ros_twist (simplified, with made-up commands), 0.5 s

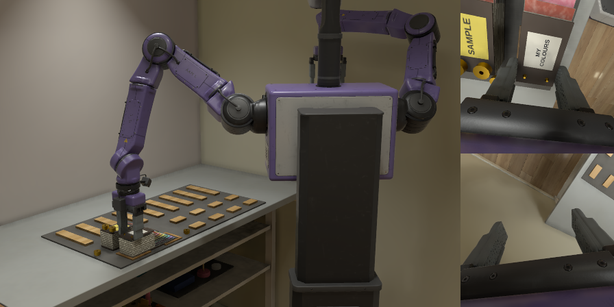R 483 -75 461, 0 0 -100, 0 100 0, 94. L 66 564 75, 0 0 -100, -63 -78 0, 55. Base. Camera -1448 280 678, 97 -1 -24, -1 -100 -1

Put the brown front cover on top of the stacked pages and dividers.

right_twist: {linear: {x: 0.000, y: 0.000, z: 0.000}, angular: {x: 0.00, y: 0.00, z: 0.00}}
right_gripper: {position: 0.094}
left_twist: {linear: {x: 0.000, y: 0.000, z: -0.005}, angular: {x: 0.00, y: 0.00, z: 0.00}}
left_gripper: {position: 0.047}
cmd_vel: {linear: {x: 0.000, y: 0.000}, angular: {z: 0.000}}
